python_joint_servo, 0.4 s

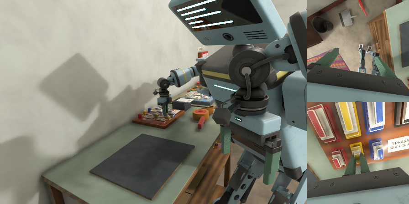R joints 114 129 -105 121 -98 77 -133, 163 -597 64, -1 0 -100, -81 -58 1, 14. L joints 7 133 32 133 126 -69 55, 345 259 267, 0 0 -100, 0 -100 0, 110. Torso joints 419. Base. Camera 645 541 539, -32 -90 -30, -93 36 -9
right.servo_j([1.997, 2.251, -1.827, 2.111, -1.707, 1.342, -2.318])
right.gripper.move(0.014)
left.servo_j([0.131, 2.317, 0.556, 2.324, 2.195, -1.197, 0.963])
left.gripper.move(0.110)
torso.move(0.419)
base.move(0.000, 0.000, 0.000)

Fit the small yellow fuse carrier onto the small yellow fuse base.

right.servo_j([1.994, 2.244, -1.826, 2.105, -1.701, 1.348, -2.318])
right.gripper.move(0.029)
